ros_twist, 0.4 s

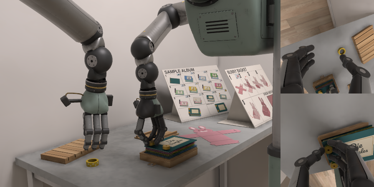R 348 35 68, -1 0 -100, -28 -96 1, 18, tips 0 -15 143, 23 9 144, 0 21 147, -23 9 144. L 398 255 127, 22 2 -98, 88 -44 19, 69, tips 0 44 145, 23 -43 147, 0 -43 147, -23 -43 147. Base. Camera -289 830 376, 64 -76 -14, -77 -64 -4

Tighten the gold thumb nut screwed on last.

right_twist: {linear: {x: 0.000, y: 0.000, z: 0.000}, angular: {x: -0.02, y: -0.01, z: -2.11}}
right_gripper: {position: 0.004}
right_thumb: {thumb_x: 0.000, thumb_y: -0.017, thumb_z: 0.006}
right_index: {index_x: 0.000, index_y: 0.009, index_z: 0.004}
right_middle: {middle_x: 0.000, middle_y: 0.008, middle_z: 0.004}
right_ring: {ring_x: 0.000, ring_y: 0.011, ring_z: 0.004}
left_twist: {linear: {x: 0.000, y: 0.000, z: 0.000}, angular: {x: 0.00, y: 0.00, z: 0.00}}
left_gripper: {position: 0.070}
left_thumb: {thumb_x: 0.000, thumb_y: 0.000, thumb_z: 0.000}
left_index: {index_x: 0.000, index_y: 0.000, index_z: 0.000}
left_middle: {middle_x: 0.000, middle_y: 0.000, middle_z: 0.000}
left_ring: {ring_x: 0.000, ring_y: 0.000, ring_z: 0.000}
cmd_vel: {linear: {x: 0.000, y: 0.000}, angular: {z: 0.000}}
